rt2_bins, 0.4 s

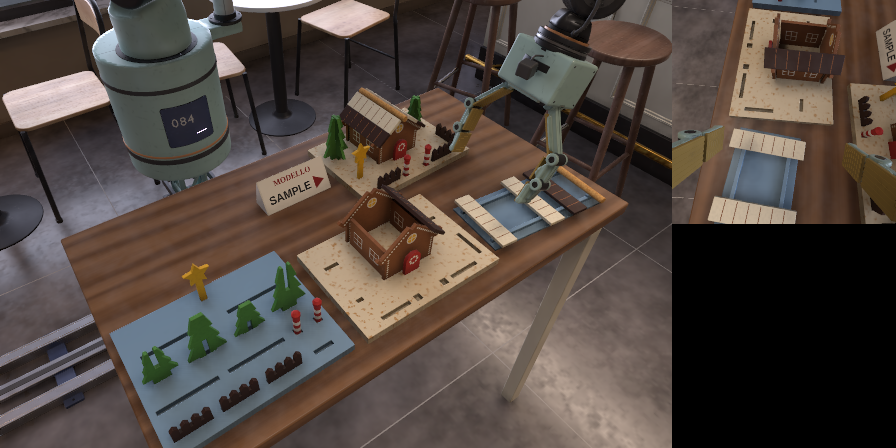R 826 334 113, -3 -40 -92, -100 6 1, 164. Base. Camera 1289 -323 723, -59 40 -70, 57 82 -1

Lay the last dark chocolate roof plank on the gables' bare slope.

0 147 201 106 177 124 120 17 128 128 128
